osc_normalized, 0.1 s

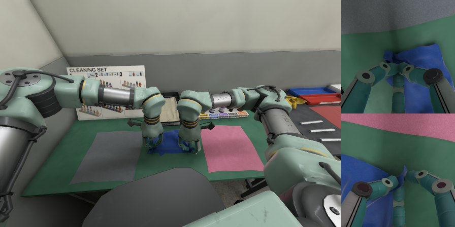R 340 -189 35, -13 -5 -99, -78 62 7, 11, tips 0 -8 147, 20 11 149, -7 5 147. L 404 -28 40, -7 12 -99, 99 8 -6, 0, tips 0 7 147, 6 -5 147, -7 -3 147. Base. Head -17 43. Camera 105 -26 507, 70 -22 -69, -30 -96 0

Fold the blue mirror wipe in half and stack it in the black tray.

[0.000, 0.000, 0.000, 0.000, 0.000, 0.000, 1.00, 0.000, 0.000, 0.000, -0.023, -0.013, -0.009, 0.000, 0.000, 0.000, 0.000, 0.000, 0.000, 0.000, 0.000, 0.000, 1.00, 0.000, 0.000, 0.000, 0.000, 0.000, 0.000, 0.000, 0.000, 0.000, 0.000, 0.000, 0.000, 0.000, 0.000]
